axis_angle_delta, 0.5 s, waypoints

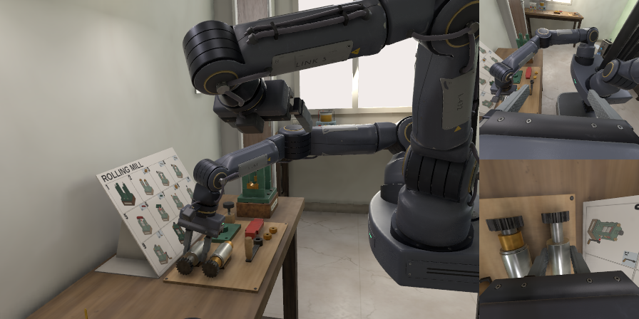R 621 138 28, 26 0 -97, 97 -1 26, 40. L 358 350 388, -15 -87 -47, -99 16 2, 110. Base. Camera 232 996 459, 28 -94 -19, -96 -27 -5

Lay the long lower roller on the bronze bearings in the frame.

right position: -0.2 -1.9 5.6; rotation: -0.13 0.99 -0.10 0.2; gripper: 3.0
left position: 0.0 0.0 0.0
base: 0.0 0.0 0.0
